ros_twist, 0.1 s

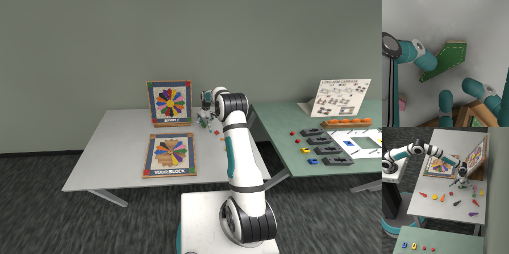R 725 36 43, 0 0 -100, 0 100 0, 40, tips 0 -28 133, 111 -36 131, 17 23 133, -16 23 133, -113 -37 129. Base. Camera 22 183 797, 66 -4 -75, -5 -100 0

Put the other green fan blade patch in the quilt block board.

twist: {linear: {x: -0.003, y: 0.000, z: -0.061}, angular: {x: 0.00, y: 0.00, z: 0.00}}
gripper: {position: 0.040}
thumb: {thumb_x: 0.000, thumb_y: 0.000, thumb_z: 0.000}
index: {index_x: 0.000, index_y: 0.000, index_z: 0.000}
middle: {middle_x: 0.000, middle_y: 0.000, middle_z: 0.000}
ring: {ring_x: 0.000, ring_y: 0.000, ring_z: 0.000}
little: {little_x: 0.000, little_y: 0.000, little_z: 0.000}
cmd_vel: {linear: {x: 0.000, y: 0.000}, angular: {z: 0.00}}
